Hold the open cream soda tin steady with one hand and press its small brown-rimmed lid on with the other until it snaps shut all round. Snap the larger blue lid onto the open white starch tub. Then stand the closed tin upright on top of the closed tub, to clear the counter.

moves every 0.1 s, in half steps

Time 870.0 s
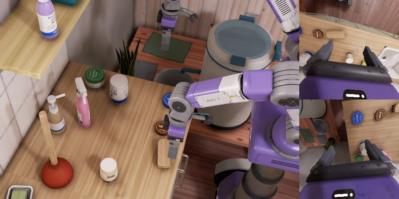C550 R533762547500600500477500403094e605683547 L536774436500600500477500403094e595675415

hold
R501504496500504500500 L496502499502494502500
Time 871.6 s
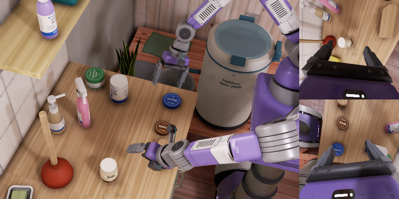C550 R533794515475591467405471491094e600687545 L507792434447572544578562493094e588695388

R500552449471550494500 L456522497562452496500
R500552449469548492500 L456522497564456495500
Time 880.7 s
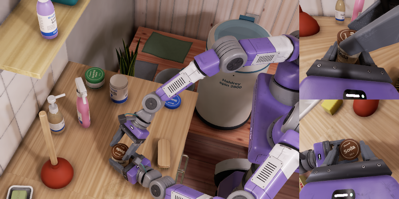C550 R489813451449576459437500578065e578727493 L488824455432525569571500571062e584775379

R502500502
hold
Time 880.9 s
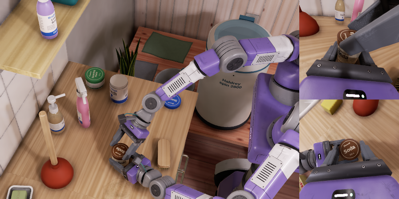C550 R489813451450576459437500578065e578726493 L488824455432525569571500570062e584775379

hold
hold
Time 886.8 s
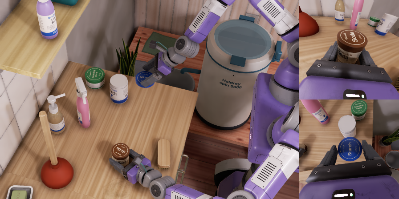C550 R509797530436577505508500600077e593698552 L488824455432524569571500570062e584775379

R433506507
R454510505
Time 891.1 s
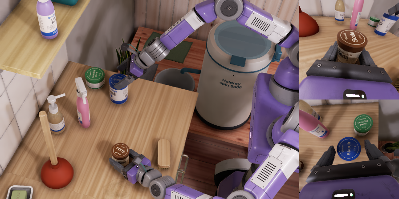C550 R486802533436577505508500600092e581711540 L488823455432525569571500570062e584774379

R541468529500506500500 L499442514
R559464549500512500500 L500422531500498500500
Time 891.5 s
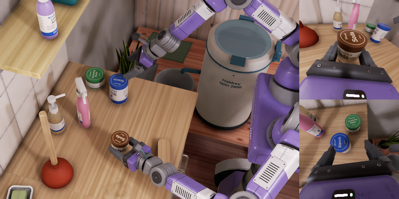C550 R497795542436576510515500599092e589700544 L487808461431525568570500571062e584772378

R573482582500518500500 L495434583502496502500
R571484582500518500500 L494444591500494500500
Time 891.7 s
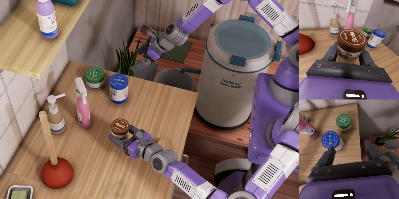C550 R505793551437576514521500598092e595696550 L487801470430524567569500572062e584777381

R566488579500518500500 L495454595500494500500
R559492573498516498500 L496460597500494500500e469544573
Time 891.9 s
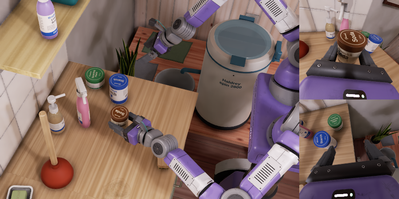C550 R512791559438576518528500596092e600693555 L486796480428525565567500574062e581783389

R544496556498512498500 L496468599500494500500e460522574
R529498537500508500500 L494474601500494502500e453500572
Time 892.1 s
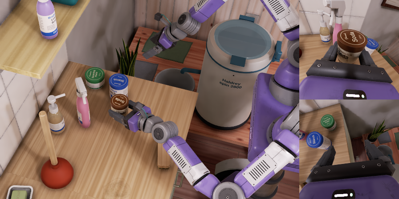C550 R517791566439577520532500595092e604691558 L486793491427525564566500575062e576786397

R515498517 L493480603502494502500e449486571
L497484604502496500500e448476573
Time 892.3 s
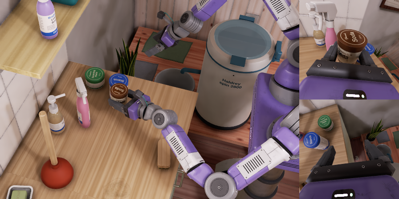C550 R519791568439577522534500594092e606691560 L485791499426524562564500577062e571785404

L495488603500496500500e450466575
L495492603500496500500e453462582
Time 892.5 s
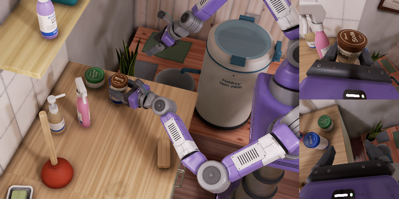C550 R519790568439576522534500594092e606691560 L484789511425524561563500578062e565781413

L496496599500496500500e460466584
L496500589500496500500e471472580
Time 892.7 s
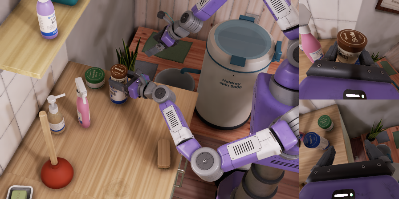C550 R519791568439577522534500594092e605691559 L484789524424524560562500579062e561778422

R500500500 L497502565
L500504541e492488539
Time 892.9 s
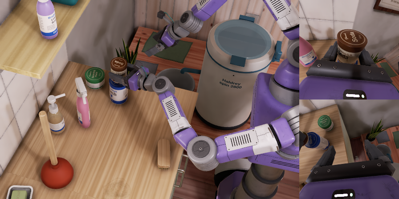C550 R519791568439576522534500594092e605691559 L483789532423524559561499580062e559776429

L498504518e494490517
hold
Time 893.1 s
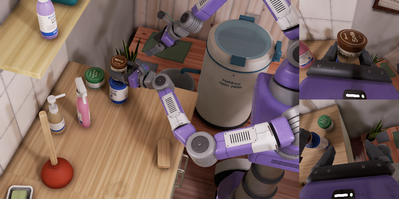C550 R519791568439577522534500594092e605691560 L483789535423524559561500579062e559774432

L500500498
hold
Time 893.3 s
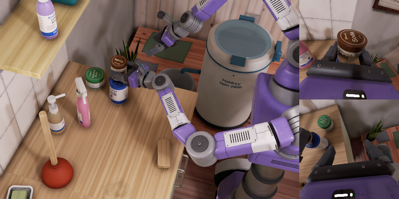C550 R519791568439577522534500594092e605691560 L483789535423524559561500579062e558774431

hold
L500508500
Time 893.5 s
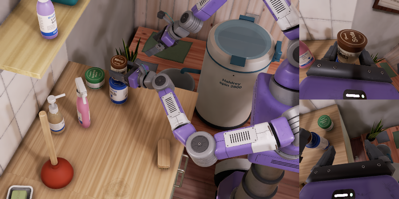C550 R519791568439577522534500594092e605691559 L483789535423524559561500579062e558774431

L500518500e500500502
L500526500e500498502
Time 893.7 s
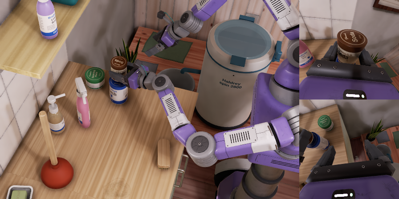C550 R519791568439577522534500594092e605691559 L483791535423524559561499580062e559775432

L500526500e502504502
L502522500
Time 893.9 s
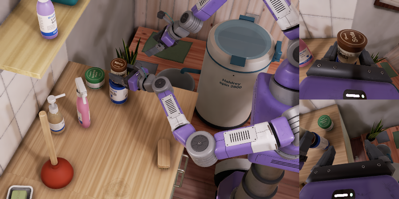C550 R519791568439577522534500594092e605691560 L483793535423524559561500579062e559775432

L500516498500500500532
hold
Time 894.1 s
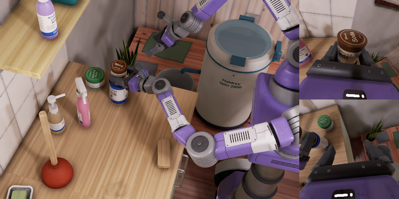C550 R519791568439577522534500594092e605691560 L483796535423524559561500579062e559776432

hold
hold
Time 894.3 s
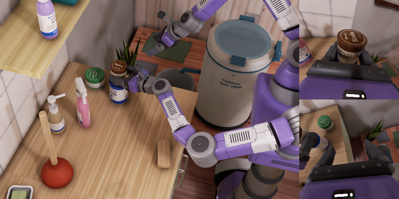C550 R519791568439576522534500594092e605691560 L483796535423524559561500579062e559776432

hold
hold
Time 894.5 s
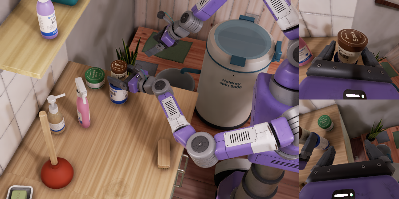C550 R519791568439577522534500594092e605691560 L483796535423524559561500579088e559776432

hold
hold
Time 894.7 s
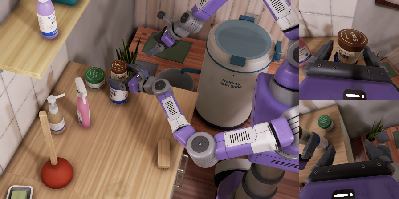C550 R519791568439576522534500594092e605691560 L483796535423524559561500579094e559776432

L502500500
L512496492
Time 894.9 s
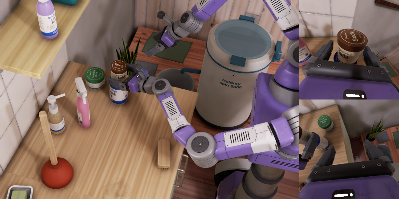C550 R519791568439577522534500594092e605691560 L484796535423524559561500579094e559776432

L527490479
L547480461
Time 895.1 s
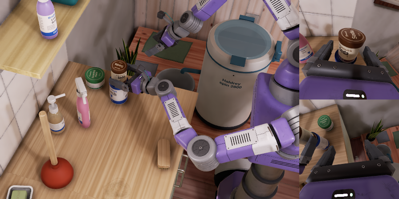C550 R519791568439577522534500594092e605691560 L487795532423524559561499579094e560777429

L565474450
L573470443
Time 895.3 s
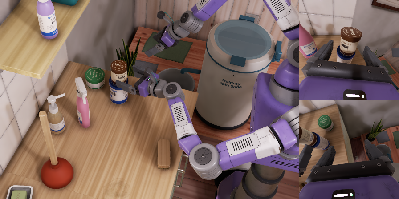C550 R519791568439577522534500594092e605691560 L493792527423524559561499579094e561777421

L572468445
L555474458
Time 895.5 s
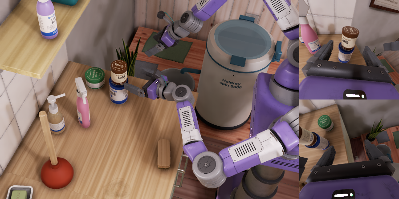C550 R519791568439577522534500594092e605691560 L502788520423524559561500579094e563777414

L536484473
L517492487
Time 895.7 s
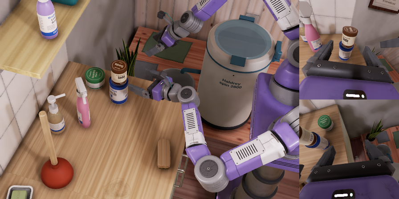C550 R519791568439576522534500594092e605691560 L506787518423524559561500579094e564776410

hold
hold
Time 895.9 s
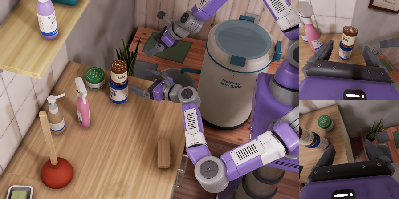C550 R519791568439577522534500594092e605691560 L506787517423524559561500579094e564776409

hold
hold
